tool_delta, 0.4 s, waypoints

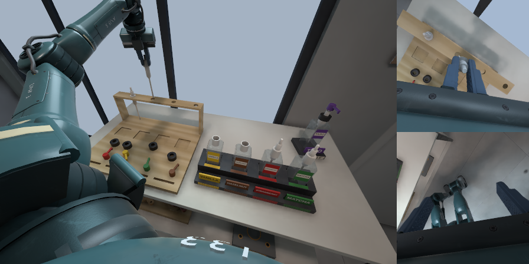R 468 184 -69, 0 100 0, 51 0 -86, 110. L -218 190 672, -3 94 34, 100 0 10, 14. Base. Head 39 40. Camera 1334, 0 65 76, 100 0 0

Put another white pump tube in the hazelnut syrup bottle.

R500500500 L459557454495500514486
